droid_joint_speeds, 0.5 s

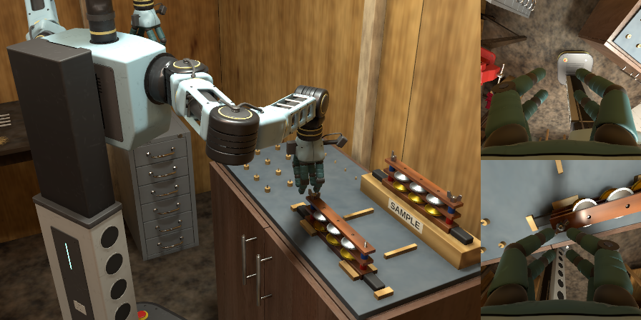R joints 89 129 -99 134 -96 83 -38, 225 -466 137, 0 0 -100, -72 -69 0, 15, tips 19 -16 131, 19 16 131, -19 15 131, -19 -16 131. L joints 147 49 -122 121 -53 86 -30, 362 174 332, 0 0 -100, 0 -100 0, 40, tips 18 28 131, 19 -28 131, -19 -28 131, -19 28 131. Torso joints 712. Base. Camera -786 -1003 831, 71 52 -48, 58 -81 -2

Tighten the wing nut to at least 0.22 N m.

[-0.05, -0.01, 0.03, -0.13, 0.04, -0.04, -2.35, 0.86, 0.000, 0.000, 0.000, 0.000, 0.000, 0.000, 0.000, 0.000, 0.000, 0.000, 0.000, 0.000, 0.00, 0.00, 0.00, 0.00, 0.00, 0.00, 0.00, 0.64, 0.000, 0.000, 0.000, 0.000, 0.000, 0.000, 0.000, 0.000, 0.000, 0.000, 0.000, 0.000, 0.001, 0.000, 0.000, 0.000]
